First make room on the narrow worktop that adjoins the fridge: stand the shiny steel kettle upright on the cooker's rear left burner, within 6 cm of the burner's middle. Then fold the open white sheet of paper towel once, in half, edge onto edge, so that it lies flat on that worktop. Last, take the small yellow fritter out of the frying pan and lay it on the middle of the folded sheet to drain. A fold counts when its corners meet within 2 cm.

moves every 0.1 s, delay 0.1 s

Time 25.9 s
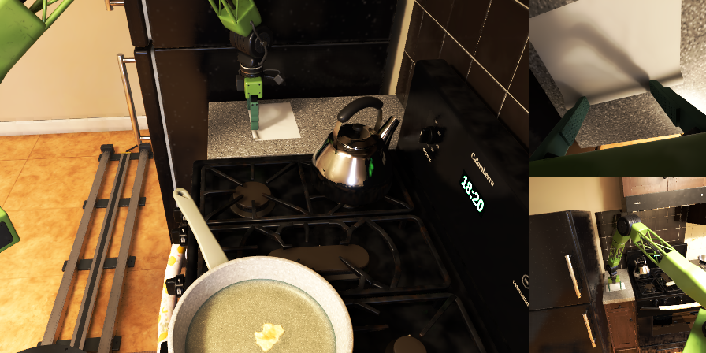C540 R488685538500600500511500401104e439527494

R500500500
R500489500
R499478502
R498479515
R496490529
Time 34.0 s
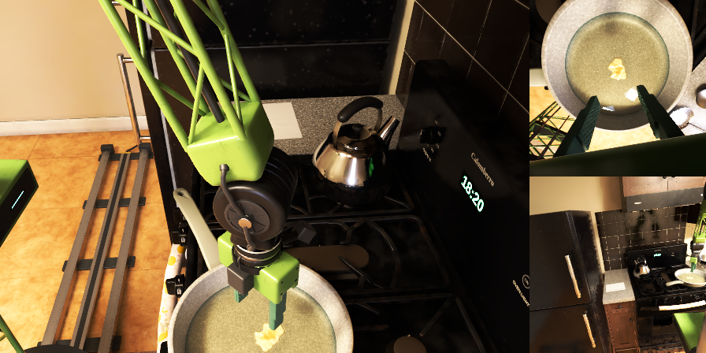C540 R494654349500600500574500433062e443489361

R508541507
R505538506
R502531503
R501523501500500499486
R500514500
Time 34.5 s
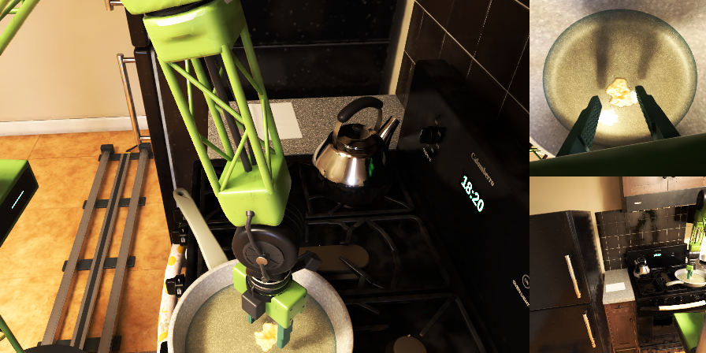C540 R498676353499600500573501432057e459504361

R500506500500500500485
hold
R500501500
R500501500
R500501500
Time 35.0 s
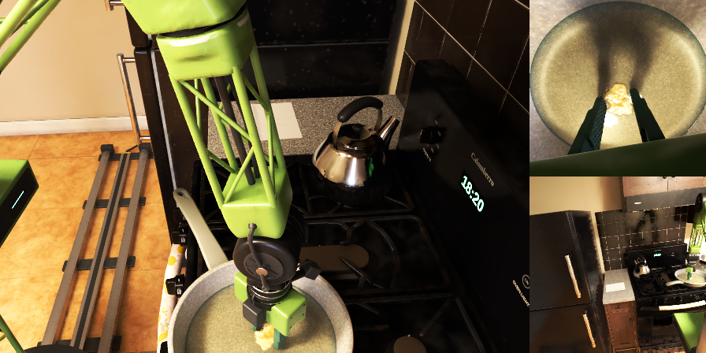C540 R498680353500600500573500432039e461507360

hold
hold
R500490500
R500479500
R499468501
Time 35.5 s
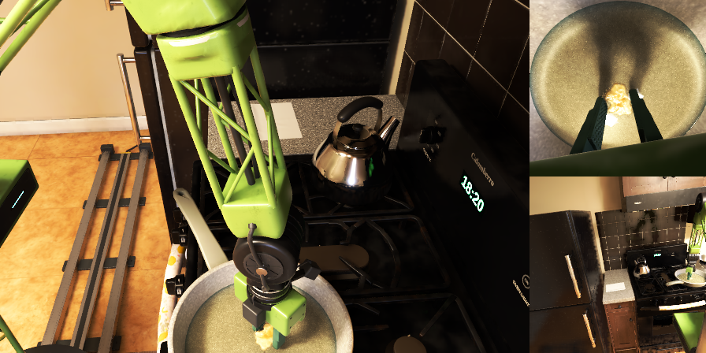C540 R498680353500600500573500432036e460506360

R500462502
R501460509
R502461517
R504468527
R505475533
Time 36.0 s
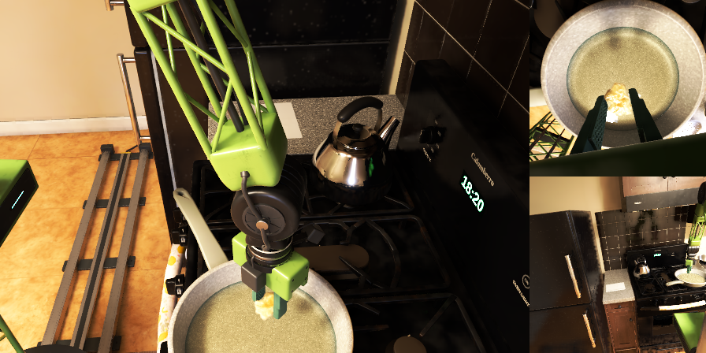C540 R498659356500600500573500432036e447492366

R505482533
R505487529
R503493517
hold
hold
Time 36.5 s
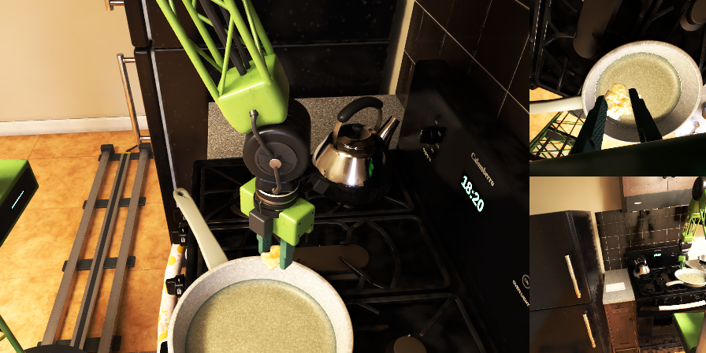C540 R501650371500600500573500432036e442487377

hold
B500500501
B500500507
B500500518
B500500531
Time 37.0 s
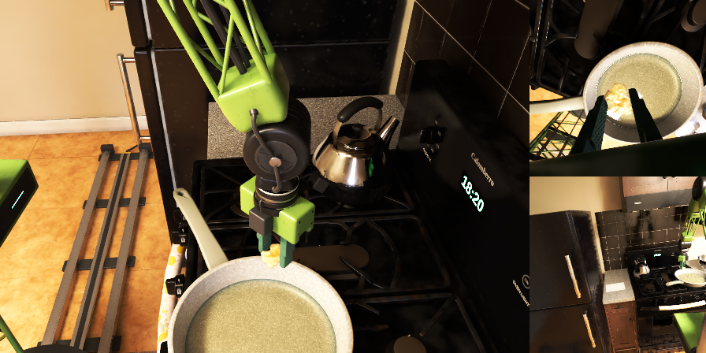C540 R501650372500600500574500433036e442487378

B500500543
B500500554
B500500563
B500500569
B500500574
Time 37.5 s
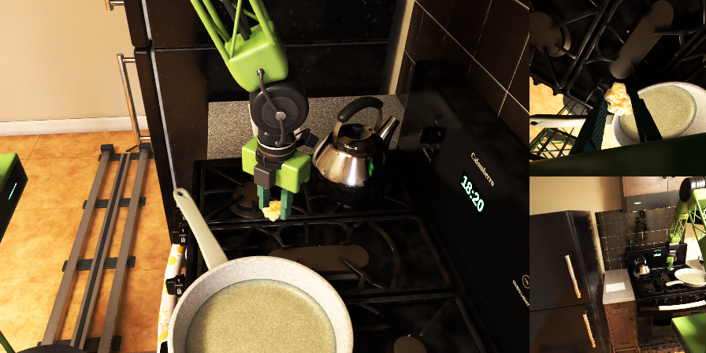C540 R501650403500600500584500446036e442487398

B500500576
B500500576
B500500574
B500500570
B500500563
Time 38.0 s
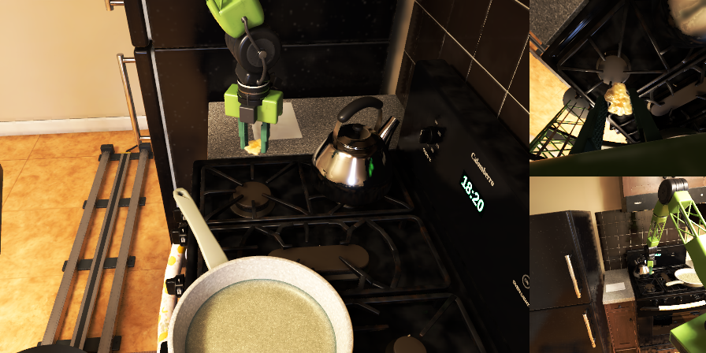C540 R489650453500600500596500472036e434487432

B500500554
B500500543
B500500531
R500500500 B500500519
hold
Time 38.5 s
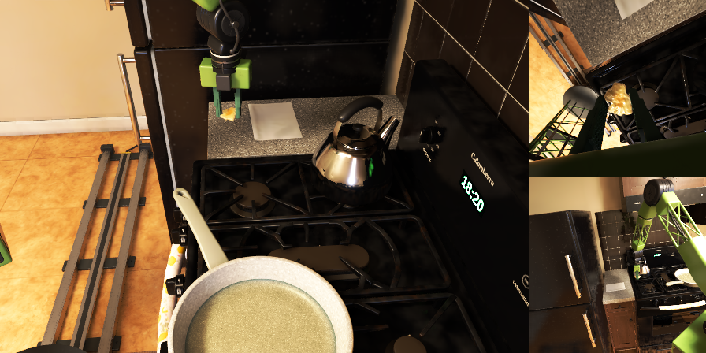C540 R474650483500600500599500490036e424487452

hold
hold
hold
hold
R507506513
